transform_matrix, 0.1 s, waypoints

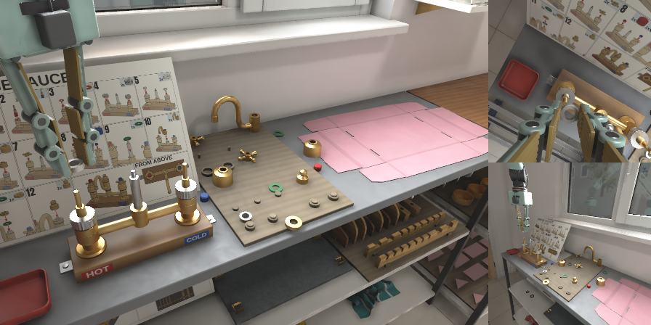R 616 611 1003, 0 -2 -100, 38 -92 2, 25. Camera 109 617 1303, 71 -42 -56, -48 -87 5
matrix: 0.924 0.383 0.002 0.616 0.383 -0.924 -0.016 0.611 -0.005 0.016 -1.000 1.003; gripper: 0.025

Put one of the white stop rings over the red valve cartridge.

matrix: 0.923 0.385 0.000 0.616 0.385 -0.923 0.001 0.616 0.000 -0.001 -1.000 0.991; gripper: 0.019
